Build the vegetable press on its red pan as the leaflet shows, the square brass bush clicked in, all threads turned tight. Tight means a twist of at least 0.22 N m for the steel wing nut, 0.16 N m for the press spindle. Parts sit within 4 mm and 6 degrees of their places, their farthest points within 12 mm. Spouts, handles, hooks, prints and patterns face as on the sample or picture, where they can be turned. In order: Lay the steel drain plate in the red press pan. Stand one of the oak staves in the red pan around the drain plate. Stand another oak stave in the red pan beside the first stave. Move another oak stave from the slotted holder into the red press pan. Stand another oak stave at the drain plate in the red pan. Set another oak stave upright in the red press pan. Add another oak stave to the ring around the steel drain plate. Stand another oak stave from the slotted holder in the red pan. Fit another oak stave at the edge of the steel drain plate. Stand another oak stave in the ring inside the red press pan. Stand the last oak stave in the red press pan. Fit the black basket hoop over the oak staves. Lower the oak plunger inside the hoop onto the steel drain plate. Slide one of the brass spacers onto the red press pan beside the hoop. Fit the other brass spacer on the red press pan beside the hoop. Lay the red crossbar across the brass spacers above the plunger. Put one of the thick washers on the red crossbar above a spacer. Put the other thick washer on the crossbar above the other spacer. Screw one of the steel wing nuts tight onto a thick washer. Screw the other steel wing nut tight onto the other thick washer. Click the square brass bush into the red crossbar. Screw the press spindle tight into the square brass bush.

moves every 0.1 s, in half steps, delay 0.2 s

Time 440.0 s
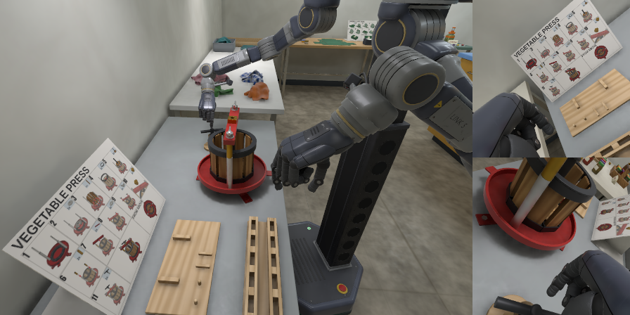C534 R472636524500600500502500400018t515524625i515571625m506544574r490540566l479539560e538558558 L529579342500600500600500493030t515484624i515422625m506456574r490460566l479461559e621567345

R501514498
R501530498
R499536497499502502500
R499532497t500506500i500496500
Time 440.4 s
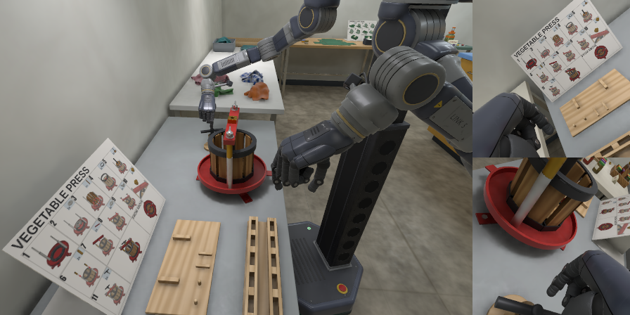C534 R472639524500600500502500400018t515524625i515571625m506544574r490540566l479539560e538559557 L529579342500600500600500493030t515484624i515422625m506456574r490460566l479461559e621567345

R500520500t500507500
Ri500495500
R503500499t500506500i500495500
R503500499t500506500i500495500
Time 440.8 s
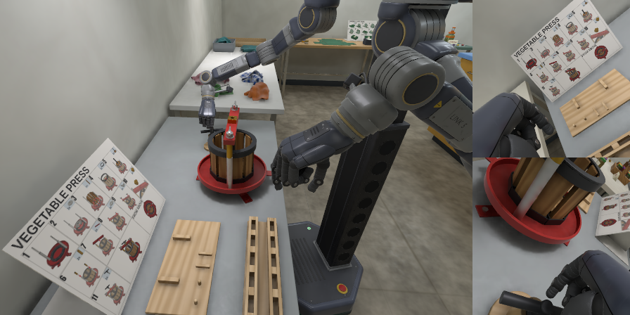C534 R471644524500600500501500400012t515529625i515568625m506544574r490540566l479539560e537562554 L529579342500600500600500493030t515484624i515422625m506456574r490460566l479461559e621567345

R503502499t500501499i500495500
Ri500495500
R503502499t500503499i500499500
R502502501t501511498i501494498m500500499r500500499l500500499
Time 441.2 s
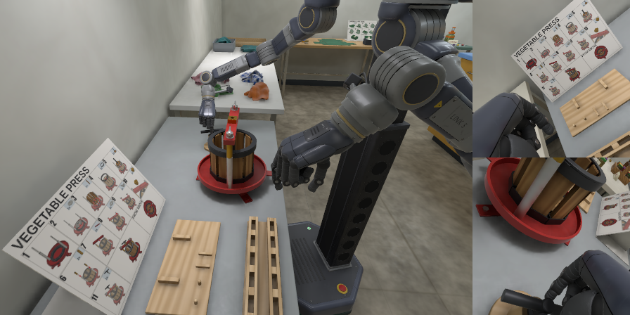C534 R471645524500600500501500400006t515532625i516563626m506544574r490540566l479539560e537563554 L529579342500600500600500493030t515484624i515422625m506456574r490460566l479461559e621567345

Rt502516496i502489496m500500497r500500497l501500497
hold
Ri501488496m500500497r500500497
Rm500500497r500500497l501500497
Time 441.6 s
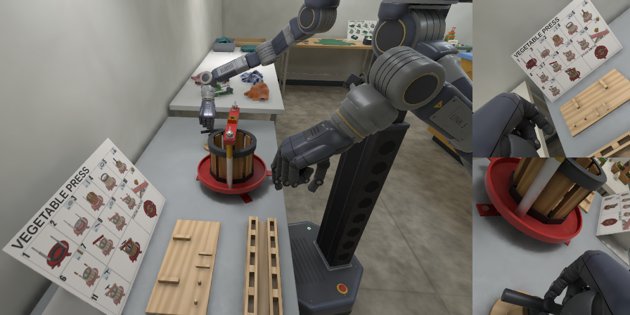C534 R471645524500600500501500400003t515534624i516562625m506544573r490540564l479539558e537563554 L529579342500600500600500493030t515484624i515422625m506456574r490460566l479461559e621567345

R503496499t501514496i502487496m500500497
R503482499m500500497r500500497
R502464501t501515495m500500497r500500497l500500498e503480517
R500452500i502485495m500500497l500500498e506474520
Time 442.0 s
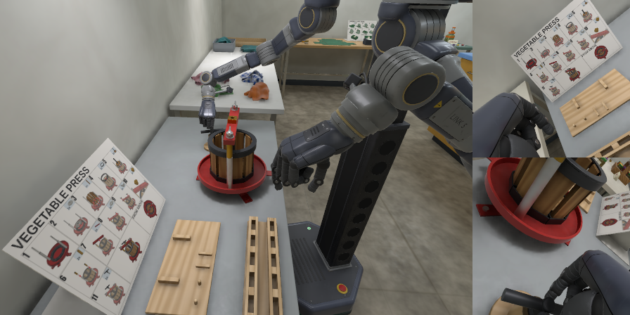C534 R472645524500600500501500400003t515534624i515562625m506544569r490540561l480539555e537563554 L529579342500600500600500493030t515484624i515422625m506456574r490460566l479461559e621567345

R503446499t502516494i502484494m500500497r500501497e506476520
R503444499t502517494i502483494m500500497l500501498
R501444498i503483494m500500497
R503444492500494500500m500501498r499501499
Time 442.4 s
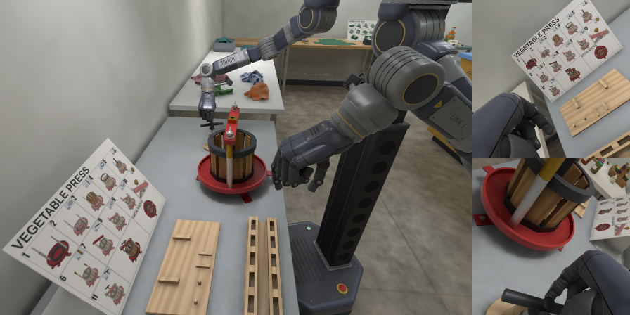C534 R471635524499600500501500400003t515535624i515562625m506544566r491540558l479539553e538558558 L529579342500600500600500493030t515484624i515422625m506456574r490460566l479461559e621567345

R503442485500486500500m500501498l500501499
R506434473500478500500e480464508
R510424463500470500500r500501499e474458507
R514422457500466500500e470458502
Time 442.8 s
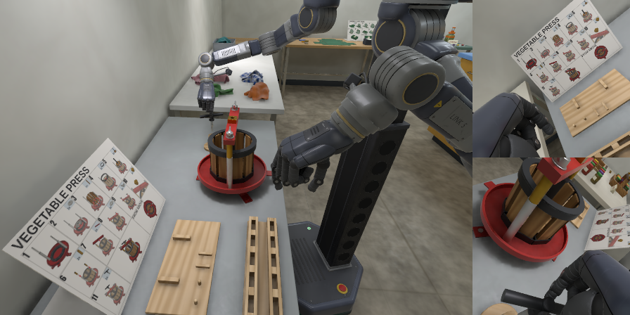C534 R472622521499600500508500400003t515535624i516562625m506545563r490541557l479541551e539554561 L529579342500600500600500493030t515484624i515422625m506456574r490460566l479461559e621567345

R515422452500464500500
R519426450500464500500
R522430448498464499500
R526432446499464497500
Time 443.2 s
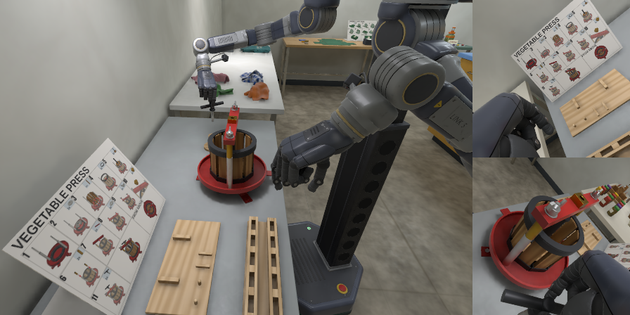C534 R474606512499600500534501406003t515535624i516562625m506545562r490542556l478541551e533545562 L529579342500600500600500493030t515484624i515422625m506456574r490460566l479461559e621567345

R527434444500464500500e462464485
R531438439500464500500e463464483
R535442437500464500500e462470477
R537446433500464500500e461476472
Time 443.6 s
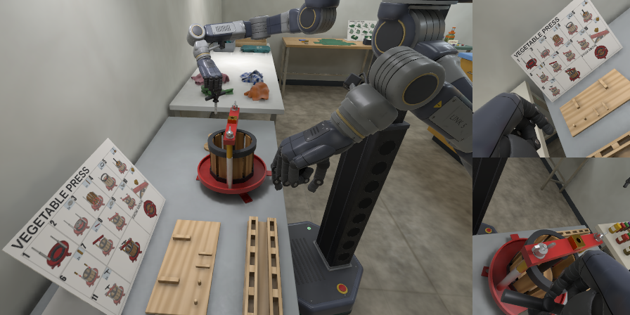C534 R480591500499600500558500418003t515535624i516562625m506545562r490542556l478541551e527538559 L529579342500600500600500493030t515484624i515422625m506456574r490460566l479461559e621567345

R537450429498464499500e457478464
R537456426498466499500e454482458
R534460427500468500500e454484453
R531468432500472500500e455484449
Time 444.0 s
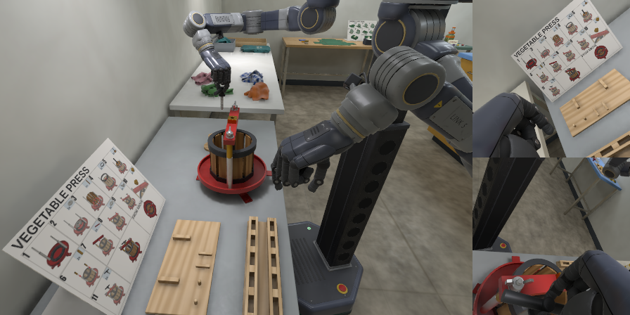C534 R487580484500600500578500437003t515535624i516562625m506545562r490542556l478541551e518532553 L529579342500600500600500493030t515484624i515422625m506456574r490460566l479461559e621567345

R529472435500474500500e459486449
R527478441500478500500e464488450
R522482448500480500500e470494454
R520486456498484499500e476494460
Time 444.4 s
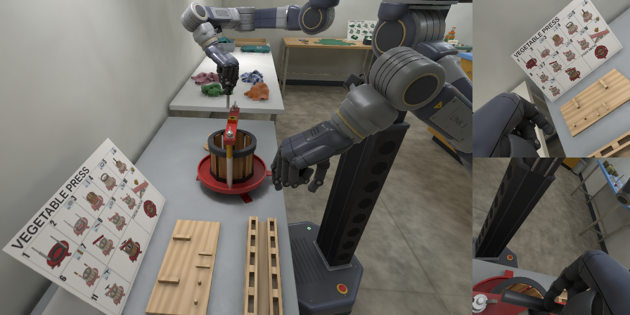C534 R494573468499600500590501457003t515535624i516562625m506545562r490542556l478541551e507528540 L529579341500600500600500493030t515484624i515422625m506456574r490460566l479461559e621567345

R515490462498488499500
R510496473500490500500
R507500486500494500500
R506508494
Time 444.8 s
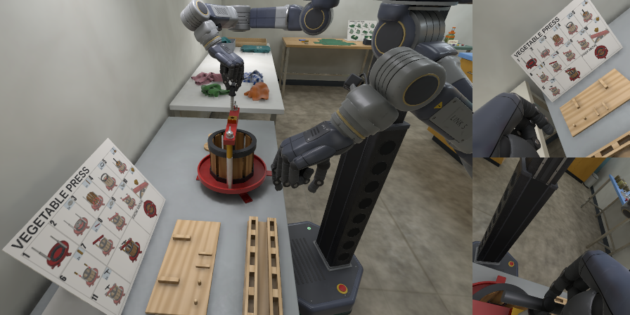C534 R497571459500600500594500466003t515535624i516562625m506545562r490542556l478541551e503527534 L529579341500600500600500493030t515484624i515422625m506456574r490460566l479461559e621567345

R503512499
hold
hold
hold
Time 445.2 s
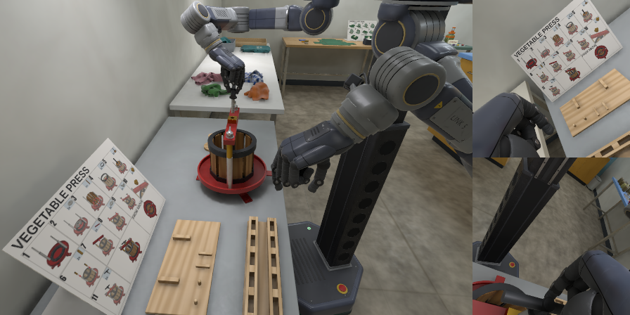C534 R497573458500600500595500467003t515535624i516562625m506545562r490542556l478541551e502528532 L529579341500600500600500493030t515484624i515422625m506456574r490460566l479461559e621567344

hold
hold
R502498504
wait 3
R502500501500502500500
R502500501503506499500
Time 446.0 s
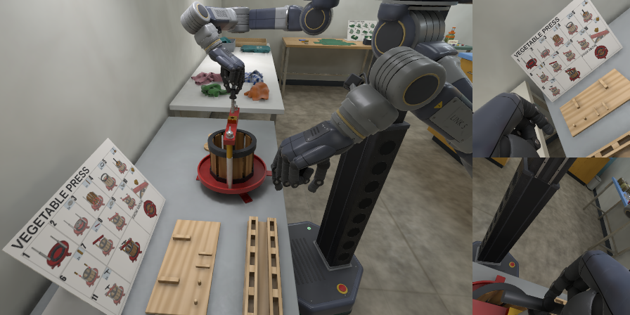C534 R497573458500600500594500467003t515535624i516562625m506545562r490542556l478541551e502528532 L529579341500600500600500493030t515484624i515422625m506456574r490460566l479461559e621567345

R500500500504510501500
R501502498503510499500t503516495r500501499l500501500
R502504501
R502506501500502500500
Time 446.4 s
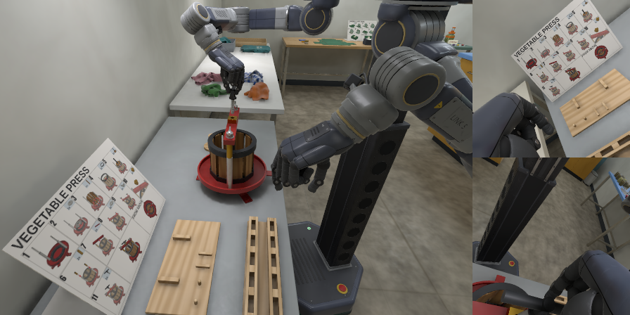C534 R497574458500600502593501463003t515535624i516562625m506545562r490542556l478541551e502528532 L529579341500600500600500493030t515484624i515422625m506456574r490460566l479461559e621567344

R502510501
R503514502e500498500
R503514502
R502512501
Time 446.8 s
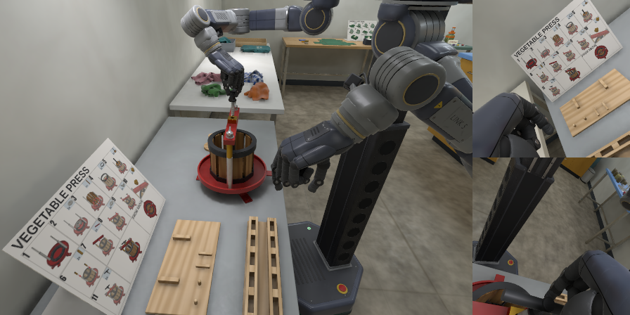C534 R497576458501600502592500461003t515535624i516562625m506545562r490543556l478542551e502529532 L529579341500600500600500493030t515484624i515422625m506456574r490460566l479461559e621567344

R501512503
R502512501
R503506502
hold
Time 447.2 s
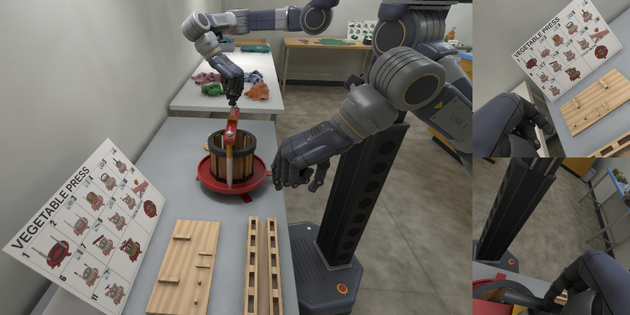C534 R497579458501600502592500461003t515535624i516562625m506545562r490543556l478542551e502530532 L529579341500600500600500493030t515484624i515422625m506456574r490460566l479461559e621567345

hold
hold
R502508501
R502520501500498500500
R502530501500496500500
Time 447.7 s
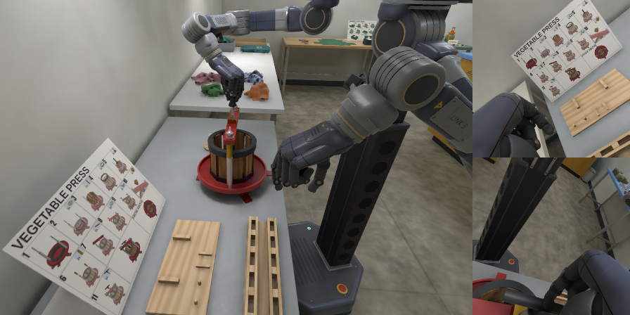C534 R497580458501600502592500461003t515535624i516562625m506545562r490543556l478542551e503531532 L529579341500600500600500493030t515484624i515422625m506456574r490460566l479461559e621567345

R502532501500496500500
R503528502
R503522502
hold
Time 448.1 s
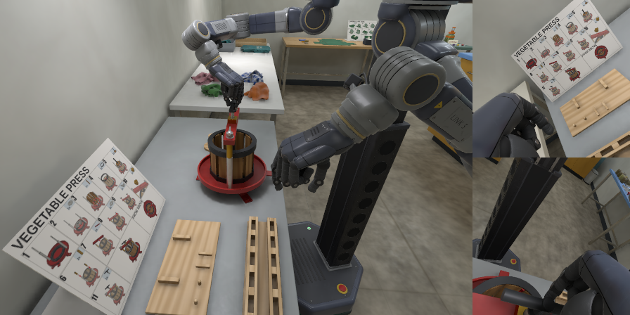C534 R497586458501600502593500463003t515535624i516562625m506545562r490543556l478542551e503534531 L529579341500600500600500493030t515484624i515422625m506456574r490460566l479461559e621567345

R503502502
hold
hold
R504500505497498501500t500509497i501492497
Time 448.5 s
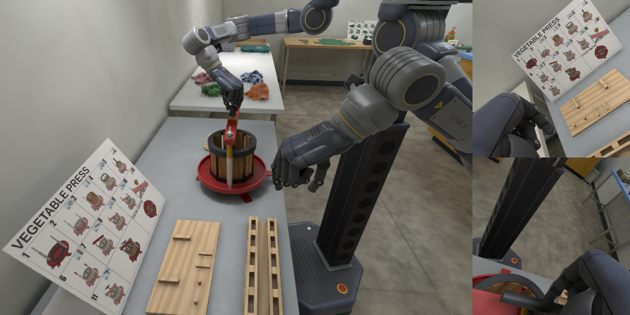C534 R497589458501600502593500463004t515534625i516561625m506545562r490543556l478542551e503536531 L529579341500600500600500493030t515484624i515422625m506456574r490460566l479461559e621567345

R506498506496498502500t499500500i500499500
R505498503497500501500t500498500i500501500e501492506
R503498499t501500500e498494499
R499498494t501499500i500502500
R498498492t501501500i500501500
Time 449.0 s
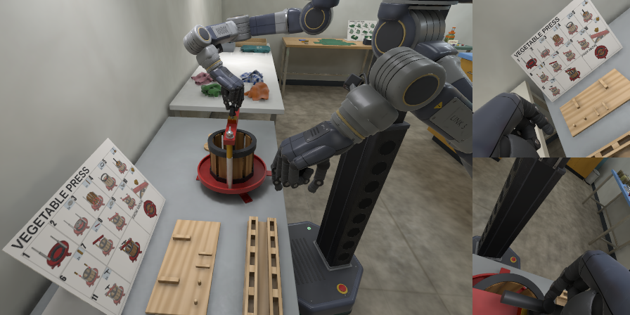C534 R497588458500600500593500464007t514532625i515562625m506545562r490543556l478542551e503535532 L529579341500600500600500493030t515484624i515422625m506456574r490460566l479461559e621567345

R498498492t500490499i500509500m500500502r500499502l500499501
R498500492t500495499i500504500
R489500488499496502500t500488499i500511500m500499507r500498506l501498505
R480498482499492502500t500497500i500503500m500498508r500499504l501499504
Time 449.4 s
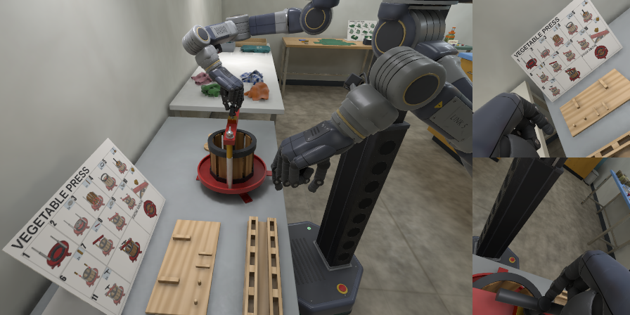C534 R497588456500600500593500464013t515528625i516567625m506545563r490542556l478541551e502535530 L529579341500600500600500493030t515484624i515422625m506456574r490460566l479461559e621567345

R474498485500490500500t500492500i500508500m500499508r500499507l500500504
R468500491500490500500t500496500i500503500m500500505l500499504
R464500500500492500500t500493500i500506500r500499504l500499504
R464500507500492500500t500496500i499503500m500500502r500500502l501499503e491486477
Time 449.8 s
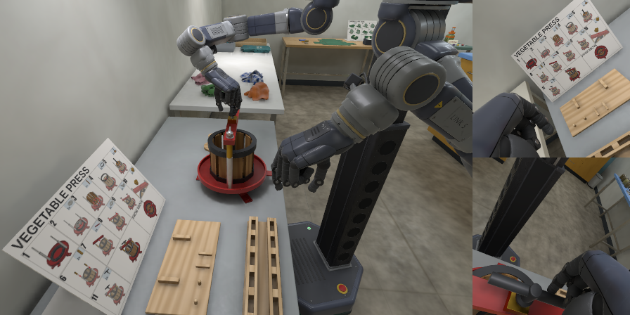C534 R493588453500600500595500468023t515521624i516575626m506543571r490541562l478540555e500535525 L529579341500600500600500493030t515484624i515422625m506456574r490460566l479461559e621567345

R466500516499492502500t500493500i499507499
R468500522499490502500
R473500530500490500500t500494500i500506499
R479500536502490501500t500496500i501503500
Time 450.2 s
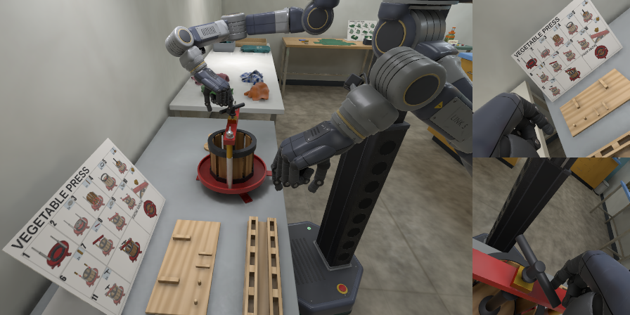C534 R485589453500600500597500474033t515515624i515583625m506543574r490540566l479539559e498533520 L529579341500600500600500493030t515484624i515422625m506456574r490460566l479461559e621567345

R488500540502490501500t500495500i501504500
R498498539500492500500t500496500i501502501
R509500537500492500500t500494500i501504501
R519500537500490500500t500496500e506494523
